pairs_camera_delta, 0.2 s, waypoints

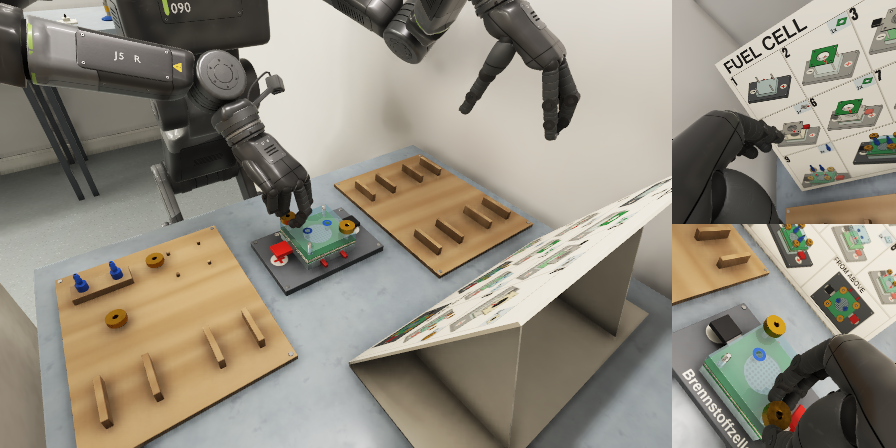R -79 -17 619, -2 76 65, 82 38 -42, 18, tips 15 30 124, 23 62 125, 7 63 126, -10 42 56, -22 41 52. L 235 -146 516, -3 77 64, -80 -40 44, 96, tips 15 12 123, 21 -106 124, 4 -106 125, -13 -107 122, -28 -105 102. Base. Camera 446, 3 -77 -64

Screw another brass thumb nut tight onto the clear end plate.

R: position x=-1 y=+0 z=+0 rotation rx=-1.2 ry=+41.4 rz=+35.2 grip=-15 thumb thumb_x=+1 thumb_y=+15 thumb_z=-5 index index_x=-1 index_y=-6 index_z=-2 middle middle_x=-1 middle_y=-12 middle_z=-5 ring ring_x=+0 ring_y=+0 ring_z=+0 little little_x=+0 little_y=+0 little_z=+0 | L: position x=+0 y=+0 z=+0 rotation rx=+0.2 ry=+0.3 rz=+0.4 thumb thumb_x=+0 thumb_y=+0 thumb_z=+0 index index_x=+0 index_y=+0 index_z=+0 middle middle_x=+0 middle_y=+0 middle_z=+1 ring ring_x=+0 ring_y=+1 ring_z=+0 little little_x=+0 little_y=+0 little_z=+0 | base forward=+0 left=+0 turn_left=+0.0
